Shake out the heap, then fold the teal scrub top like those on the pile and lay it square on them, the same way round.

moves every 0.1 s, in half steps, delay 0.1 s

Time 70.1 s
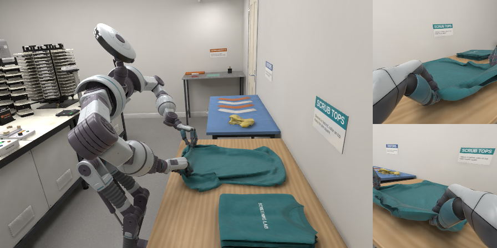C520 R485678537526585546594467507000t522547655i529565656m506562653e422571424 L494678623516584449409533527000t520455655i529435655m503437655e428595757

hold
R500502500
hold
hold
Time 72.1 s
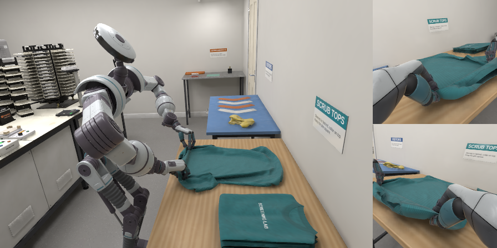C520 R482682538522588542595471512000t522547655i529565656m506562653e427571426 L491682624512588454410529532000t520455655i529435655m503437655e428596757

Rt501513494i500498499m500508500 Lt503486494i501500498m502496498
Rt500488498i500516500m500522501 Lt501510498i501483500m502481499
Rt500480499i500521500m501519501 Lt501518499i502478500m501479500
Rt500475500i500523499m500520501 Lt501523500i501477499m502481499
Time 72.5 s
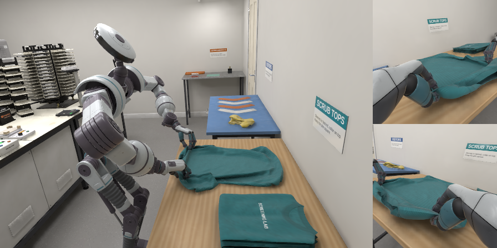C520 R481682538522588542595471512008t522546652i530572656m506575654e427571426 L491682624512588454410529532008t521455652i529427655m505427654e428596757

Rt500486501i500513499m500510501 Lt500514501i501488500m501489500
Rt500496500i500504498m500505500 Lt500504500i500497500
Ri500499499
Ri500499500
Lt500499500m500501500
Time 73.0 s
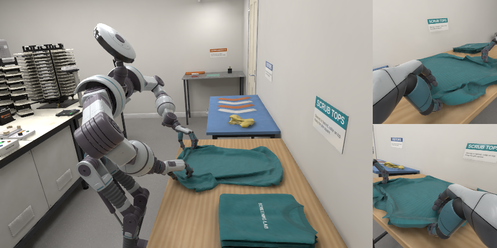C520 R481682538522588542595471512041t522527653i530589655m506588654e427571426 L491682624512588454410529532041t521473653i530412655m506412654e428596757

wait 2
R500490496500496502500t500497500i500503500m500503500 L500492504500506502500t500502500i500498500m500498500
R503478490502490504500t500495500i500505500m500505500 L501480508500512504500t500505500i500495500m500495500
R503464484504482506500e443458482 L505466516500518506500
R501456482506476506500e431456482 L505458518497522508500
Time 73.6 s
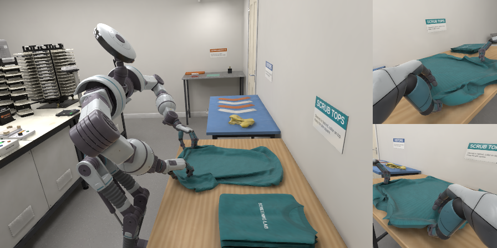C520 R482680537518588543595473515047t522524653i530592655m506592654e424568425 L491680625508588453411527537046t521475653i530409655m506409654e428593758

R499458482506478506500e431466484 L505458516497522508500
R501464486504482506500e445478488 L503464514497518508500
R501472488504484506500e456486491 L503470512498516506500
R515466485500490504500t500497500i500503500m500503500e478468499 L519466513500510504500t500503500i500497500m500497500e496482500
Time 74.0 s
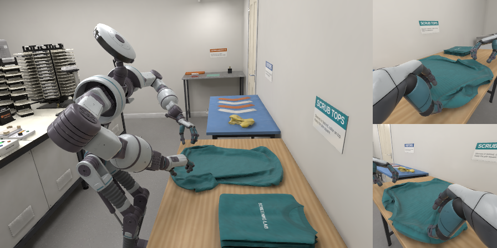C520 R481672534508587548593476528050t522523653i530593655m506593654e411562421 L491672628497587452416524548050t521477653i530407655m506407654e425584760

R538458476492498503500t500495500i500505500m500505500e513438509 L545458515508502503500t500505500i500495500m500495500e506482500
R556450472486504505500 L561452516514496501500m500495500e514486497
R566444468484506505500 L569444514516494499500e520484495
R564450468484506505500 L565452516516494501500
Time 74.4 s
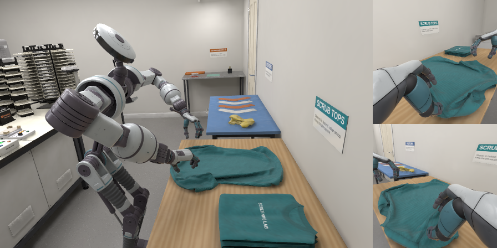C520 R489663529505590543593480531059t521518653i530598655m506598654e412551423 L500663631496590457416520550059t521481653i530402655m506402654e426580760

R564448468484506503500 L567448516516494501500
R562448470482506503500 L567448516518494501500
R562448468482506503500 L569448514518494499500
R564448470482506505500 L569448514518494499500
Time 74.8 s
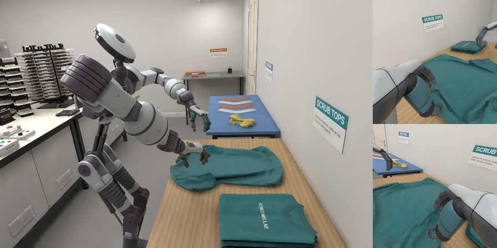C520 R502652523504594533595486529060t521518653i530598655m506598654e423528433 L514652635496594467414513549060t521482653i530402655m506402654e431578759

R564448470484508505500 L569450516516492499500
R564448470484508503500 L569448516516492499500
R562448468484506503500 L569448516516494497500
R556454472484504503500 L561452512516494497500
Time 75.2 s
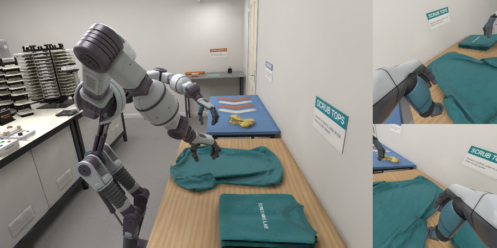C520 R515642516503598522596492525060t521518653i530598655m506598654e431507447 L528642639497597478412508546060t521482653i530402655m506402654e439578757

R546464477488504503500 L550464509512496499500
R529478486492504501500 L532478506508496501500
L514490503
R502498498
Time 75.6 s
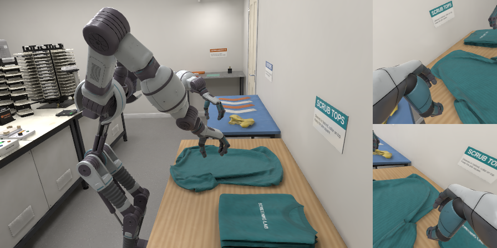C520 R523635512501599515597495523060t521518653i530598655m506598654e436495459 L537636641498599485410505544060t521482653i530402655m506402654e446577754

hold
hold
R492508501498496500500t500502500i500498500m500499500 L496508500502506498500t500497500i500502500m500502500
R486516503498490500500t500504500 L492516499502514498500t500494500i500505500m500505500
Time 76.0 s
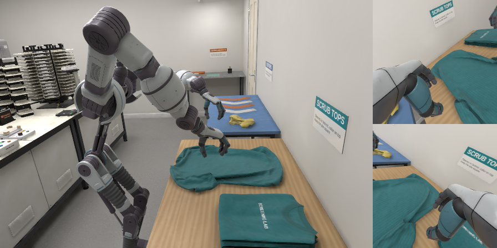C520 R523635512502599514597495523060t521518653i530598655m506598654e436495460 L537635641498599485410505544060t521482653i530402655m506402654e446577754

R476526504496484500500t500508500i500496500 L484526499502522498500t500494500
R470532504496480498500t500501500i500499500m500501500 L480532499504528498500i500505500m500505500
R466536504496478498500t500498500m500499500 L476536498504532496500t500497500m500501500e496500500
R466538504496478500500 L476536496504534496500t501488498i500508499m500504499e498500500
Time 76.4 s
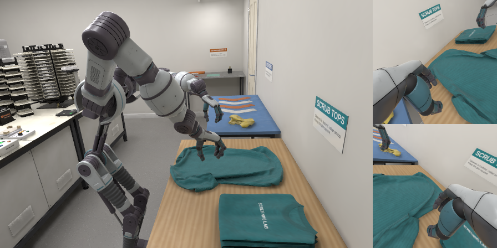C520 R517641512501599512594495534053t521523653i530595655m506598654e436499456 L533641641498599488419505558048t521476653i530407655m506407654e445578754

R468538504494478500500 L476536496504532496500t500499500i500501500m500501500e498498502
R468538506494480500500 L476538498504532498500t500502500e502506498
R468536506496480500500 L478538499504532498500
R466534506496478500500 L476536498504532498500
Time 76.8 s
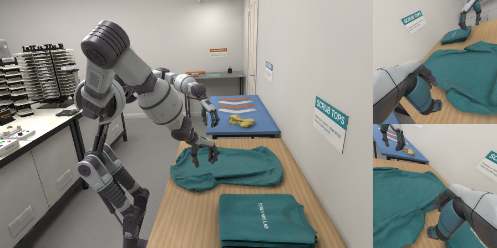C520 R511649513500600508588496548056t521520653i530596655m506597654e436505451 L529649640498600492434505575044t521473653i530410655m506409654e445578754

R466536504496478500500 L476536498504532498500
R466538504496478500500 L476536498504532498500
R466538504496478500500 L476538498504532498500
R466536506494478500500 L476538498504532498500
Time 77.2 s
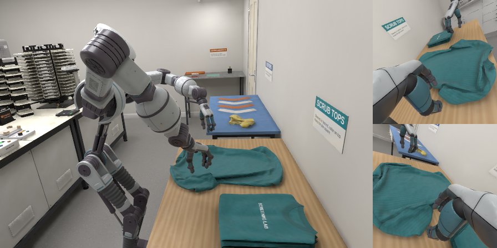C520 R504656514500600505579497561056t521520653i530596655m506597654e436511446 L524656640498600495453503588046t521475653i530409655m506409654e445580754

R466536506494478500500 L476538498504532498500
R468534504494480500500 L478534499504532496500
R474530502496482500500 L482530499504526498500
R480522503498486500500 L486522497504518498500
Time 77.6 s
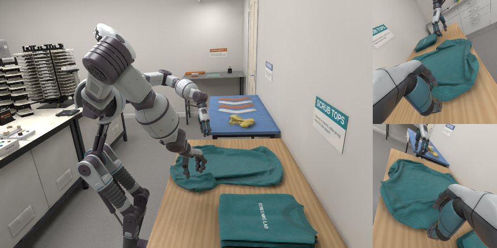C520 R497663515500600500569500572056t521520653i530596655m506597654e437517444 L519663640500600498474501597046t521475653i530409655m506409654e447582753

R490512501 L492512499502510500500
hold
hold
hold
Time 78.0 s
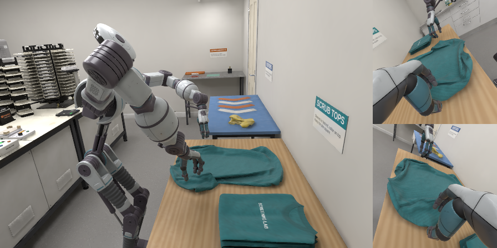C520 R495665515500600500566500575056t521520653i530596655m506597654e438519443 L518665640500600500480500598046t521475653i530409655m506409654e448583752

R500500500
R500508500 L500506498
R498520502 L502520494
R498540506 L503540490e517508491
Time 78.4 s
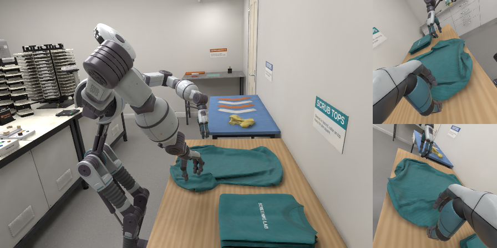C520 R495666515500600500566500575056t521520653i530596655m506597654e438520443 L518666640500600500480500598046t521475653i530409655m506409654e449583752

R497558508 L503558488e521514487
R497562508 L503562488e521516487
R496556506 L501556492e515520489
R496544504 L500544494
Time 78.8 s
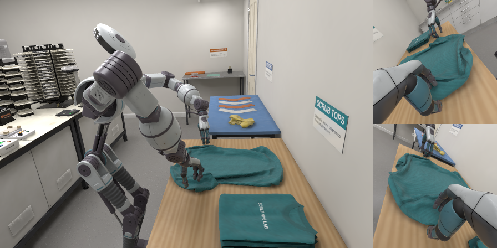C520 R495677516500600500566500575056t521520653i530596655m506597654e444528442 L518678638499600500480500598046t521475653i530409655m506409654e452586750

R498538502 L498536498
R498532502 L498532500
R498526500 L500526500
R500516500 L502516498
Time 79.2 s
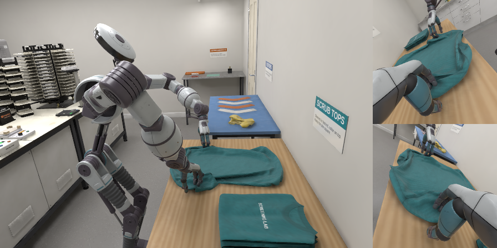C520 R494685517500600500566500575056t521520653i530596655m506597654e448535441 L518685637500600500480500598046t521475653i530409655m506409654e454589748

hold
Rm500500501 L498504500i500499500
Ri500501500
hold
